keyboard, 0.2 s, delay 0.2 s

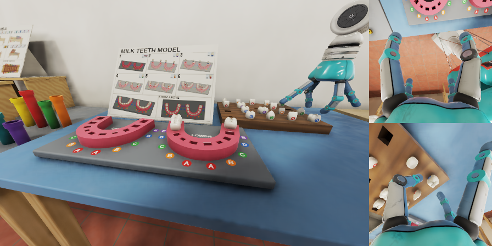R 404 101 367, 0 100 1, -17 1 -99, 44, tips 0 -29 123, 96 0 109, 0 29 123, -96 0 109. L -229 -116 139, 0 100 0, 88 0 48, 126, tips 0 73 123, 73 0 123, 0 -73 123, -73 0 123. Base. Head -29 23. Camera 975, 0 39 92, 100 0 0

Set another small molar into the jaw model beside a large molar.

R> f12 s2 x11 thumb 0 2 0 middle 0 -2 0
